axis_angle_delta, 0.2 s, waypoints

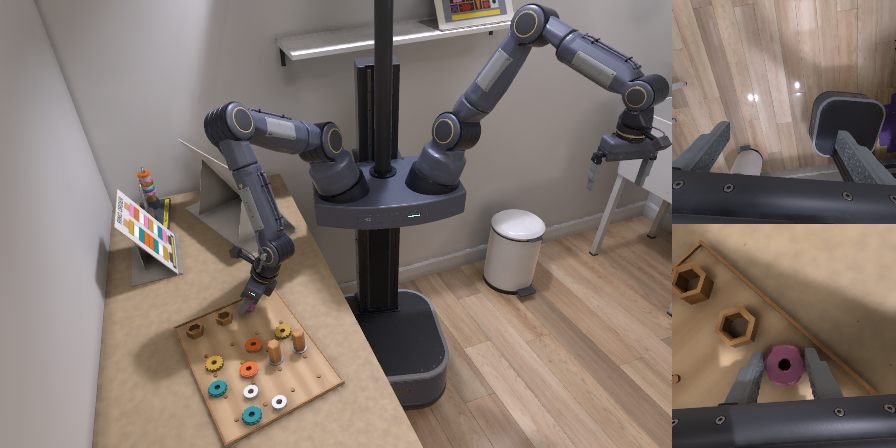R 376 -439 833, -14 -48 -87, -96 29 0, 43. L 388 498 1119, 0 0 -100, 0 -100 0, 110. Base. Camera 1331 -228 1730, -82 4 -57, 8 100 -5

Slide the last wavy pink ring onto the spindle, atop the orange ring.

right position: -0.5 -0.4 1.9; rotation: 0.18 0.42 -0.89 0.5; gripper: 3.3
left position: 0.0 0.0 0.0; rotation: -0.17 -0.98 -0.06 0.1
base: 0.0 0.0 0.0
